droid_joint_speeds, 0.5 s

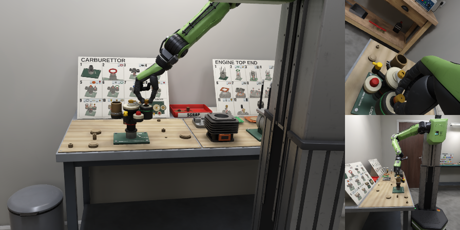R joints -52 70 115 -30 72, 290 -406 151, -1 -5 -100, 100 -9 -1, 11, tips 15 33 124, 23 60 125, 6 58 124, -10 41 66. Torso joints 857. Base. Camera 220 719 414, -2 -96 -27, -100 1 4

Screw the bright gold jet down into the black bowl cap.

[0.64, -0.83, 0.18, -1.59, 0.56, 1.00, 0.002, 0.015, -0.006, -0.001, -0.009, -0.003, 0.000, -0.007, -0.003, 0.000, 0.000, -0.009, 0.000, 0.000, 0.000, 0.000]
